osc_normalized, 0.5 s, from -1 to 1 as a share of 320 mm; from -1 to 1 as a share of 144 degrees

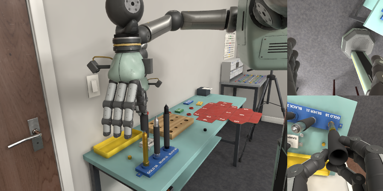R 508 79 254, -4 9 -100, 3 100 9, 20, tips 0 -16 143, 23 15 146, 0 22 147, -23 -11 138. L 407 420 367, 0 0 -100, 0 -100 0, 126, tips 0 76 145, 23 -74 147, 0 -74 147, -23 -74 147. Base. Camera 241 795 524, 32 -91 -26, -95 -32 -4

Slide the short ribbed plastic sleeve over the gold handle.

[-0.005, -0.001, -0.048, 0.001, 0.001, 0.000, 0.92, 0.000, 0.000, 0.000, 0.000, 0.000, 0.000, 0.000, 0.000, 0.000, 0.000, 0.000, 0.000, 0.000, 0.000, 0.000, 0.000, 0.000, 0.000, -1.00, 0.000, 0.000, 0.000, 0.000, 0.000, 0.000, 0.000, 0.000, 0.000, 0.000, 0.000, 0.000, 0.000, 0.000, 0.000]
